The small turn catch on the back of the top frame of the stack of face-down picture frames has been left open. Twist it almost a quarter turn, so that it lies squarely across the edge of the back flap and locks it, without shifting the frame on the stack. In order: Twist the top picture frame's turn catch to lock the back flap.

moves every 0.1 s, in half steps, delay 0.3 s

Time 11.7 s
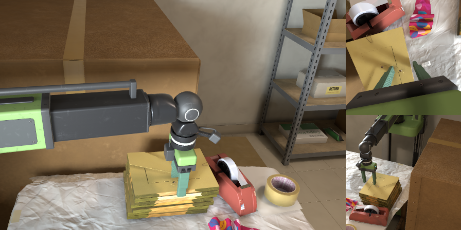C529 R516662437500599510523510403061e493595422

hold
hold
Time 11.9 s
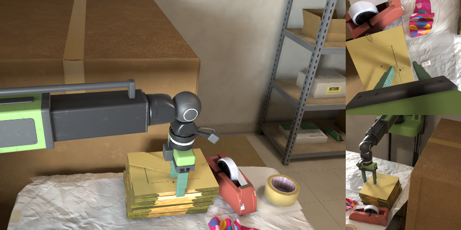C529 R516662437500599510523510403062e492595422

R502496496
R502484496e498482506
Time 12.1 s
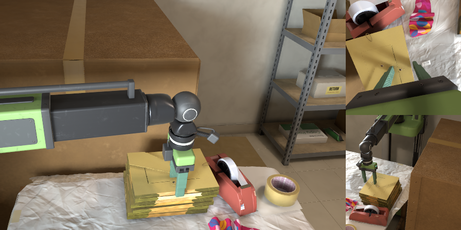C529 R515662437500599510523510403062e492595422

R502464498e498464504
R500446500e498450504
